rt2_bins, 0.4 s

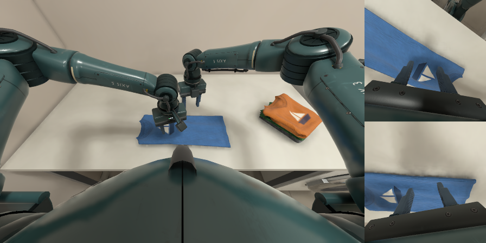R 529 -42 892, -6 -1 -100, 27 -96 0, 56. L 389 45 892, 5 1 -100, -28 96 0, 56. Base. Head 0 52. Camera 104 0 1306, 62 0 -79, 0 -100 0

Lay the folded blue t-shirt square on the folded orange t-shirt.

0 121 148 110 125 133 80 125 119 97 110 130 122 80 126 128 128 128 128 128
